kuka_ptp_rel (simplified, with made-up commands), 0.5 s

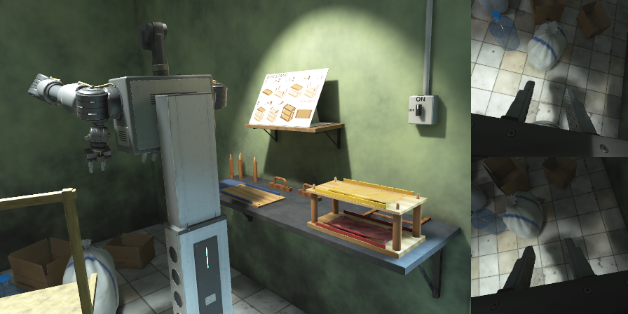R joints 101 8 -123 121 -70 -39 23, 517 -114 1036, 57 0 -82, 0 -100 0, 44. L joints 104 15 -126 123 -64 -37 16, 517 156 1036, 53 0 -85, 1 -100 0, 44. Torso joints 866. Base. Camera -1171 612 1368, 77 -60 -19, -62 -78 -6

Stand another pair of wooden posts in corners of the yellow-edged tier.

R: PTP_REL {A1 0.13, A2 -0.18, A3 -0.05, A4 0.39, A5 -0.30, A6 -0.09, A7 0.66}
L: PTP_REL {A1 0.13, A2 -0.14, A3 -0.04, A4 0.40, A5 -0.25, A6 -0.15, A7 0.58}
SET_base({forward 151.6, left 0.2, turn_left 0.06})
